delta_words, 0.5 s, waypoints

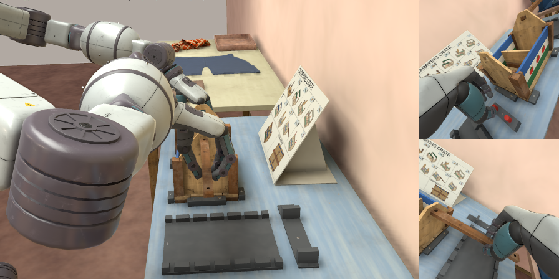R -18 450 921, 7 100 6, 100 -7 5, 15, tips 22 40 153, 30 74 155, 6 75 154. L -59 538 1403, 6 100 -2, -89 6 46, 24, tips 22 -36 153, 30 -80 154, 6 -80 155. Base. Camera 623, -1 38 92, 100 3 0

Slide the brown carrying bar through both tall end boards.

R left 4 up 1 away 77 tipaway 0 close 14t502517495i500490497m500495498 L right 0 open 1t500500500i500500500m500500500
